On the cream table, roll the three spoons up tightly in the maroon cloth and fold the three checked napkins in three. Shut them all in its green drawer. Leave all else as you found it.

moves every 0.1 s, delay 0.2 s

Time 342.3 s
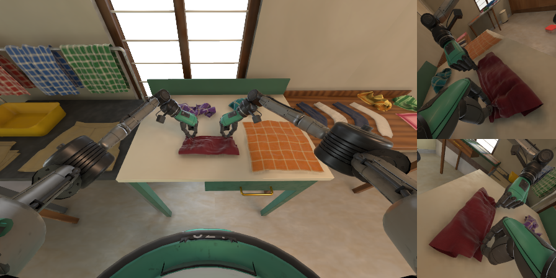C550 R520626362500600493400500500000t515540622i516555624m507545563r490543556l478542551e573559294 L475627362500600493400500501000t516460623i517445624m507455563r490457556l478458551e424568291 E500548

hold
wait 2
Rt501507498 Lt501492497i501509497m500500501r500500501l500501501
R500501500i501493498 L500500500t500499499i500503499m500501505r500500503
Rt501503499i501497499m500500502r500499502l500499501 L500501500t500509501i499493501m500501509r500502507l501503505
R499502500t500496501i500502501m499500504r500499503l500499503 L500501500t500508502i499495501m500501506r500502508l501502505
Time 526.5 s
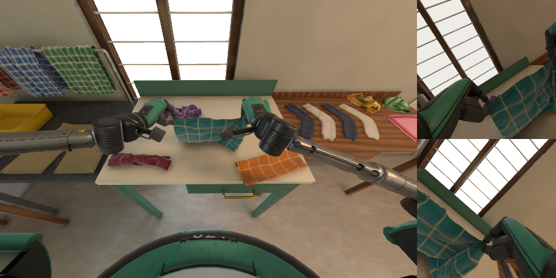C550 R529581342505586550493450586000t512541624i519551625m506545563r490543556l478541551e607564264 L465581341530584545484550415000t515459624i516444625m507455563r490457556l478458551e375526262 E500548

R500503496
hold
hold
hold
R500500500
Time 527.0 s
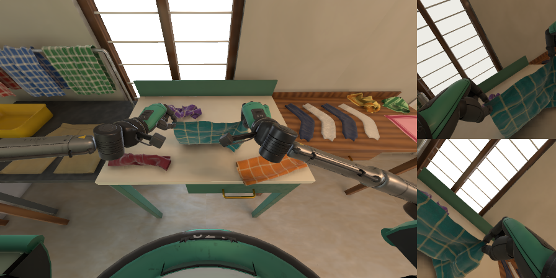C550 R529582340504586550493450586000t512541624i519551625m506545563r490543556l478541551e607564263 L465583339530584544484550415000t515459624i516444625m507455563r490457556l478458551e374528262 E500548

hold
hold
hold
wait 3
R500502502 L500502502
R500504505 L500504504
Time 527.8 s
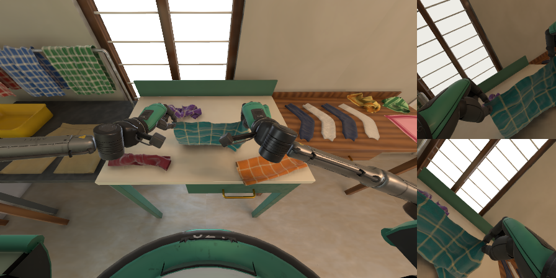C550 R529582340505586550493450586000t512541624i519551625m506545563r490543556l478541551e607564263 L465583339530584544484550415000t515459624i516444625m507455563r490457556l478458551e374528262 E500548

R500506507 L501506507
R500507508 L501506508
R500507508 L500506509
R500507508 L500507509
R500508509 L500508509499499500500
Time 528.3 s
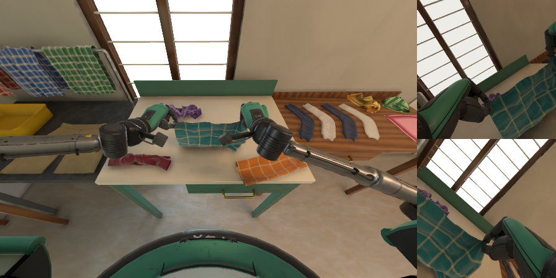C550 R529585343505587550494450587000t512541624i519551625m506545563r490543556l478541551e607565263 L466586342530585544484550415000t515459624i516444625m507455563r490457556l478458551e375528264 E500548

R501509510e498500503 L500508510
R501510511e498500504 L501509511
R500509511 L501510511
R500510511 L500510511
R500509511 L500509512
